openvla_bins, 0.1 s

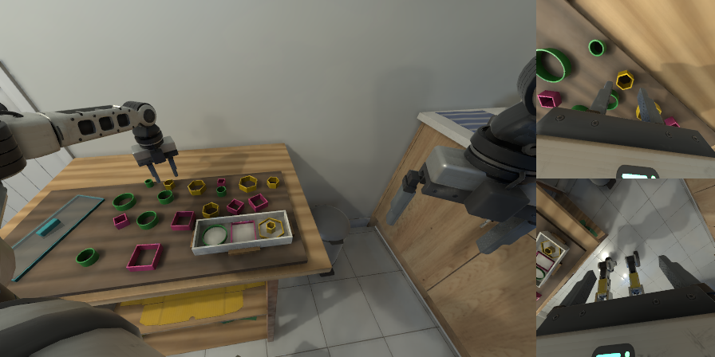R 253 76 296, 0 75 66, 92 26 -30, 110. L -336 -10 652, 0 76 65, 83 -37 43, 44. Base. Camera 1291, 0 -75 -66

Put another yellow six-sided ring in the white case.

128 128 128 128 128 128 255 128 130 130 128 128 128 103 128 128 128
